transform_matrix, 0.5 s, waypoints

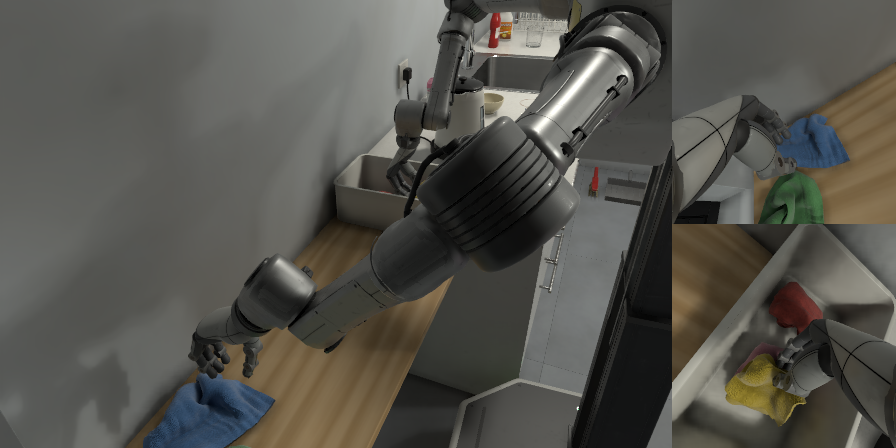R 468 -246 77, -55 5 -83, 83 -8 -55, 8, tips 16 37 135, 25 61 135, 6 62 135, -11 57 132. L 550 551 183, 3 0 -100, -100 -1 -3, 31, tips 15 -27 134, 25 -75 135, 6 -74 135, -11 -75 131. Camera 139 1014 818, 35 -77 -54, -92 -38 -6
right matrix: 0.098 0.831 -0.548 0.468 0.995 -0.082 0.053 -0.246 -0.001 -0.551 -0.835 0.077; gripper: 0.008; thumb: 0.016 0.037 0.135; index: 0.025 0.061 0.135; middle: 0.006 0.062 0.135; ring: -0.011 0.057 0.132
left matrix: 0.005 -0.999 0.033 0.550 -1.000 -0.005 -0.002 0.551 0.002 -0.033 -0.999 0.183; gripper: 0.031; thumb: 0.015 -0.027 0.134; index: 0.025 -0.075 0.135; middle: 0.006 -0.074 0.135; ring: -0.011 -0.075 0.131

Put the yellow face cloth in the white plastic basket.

right matrix: 0.098 0.832 -0.547 0.472 0.995 -0.083 0.052 -0.245 -0.002 -0.549 -0.836 0.071; gripper: 0.000; thumb: 0.018 0.059 0.127; index: 0.023 0.052 0.131; middle: 0.006 0.055 0.132; ring: -0.011 0.056 0.131
left matrix: 0.005 -0.999 0.033 0.551 -1.000 -0.005 -0.002 0.551 0.002 -0.033 -0.999 0.183; thumb: 0.014 -0.027 0.134; middle: 0.006 -0.075 0.135
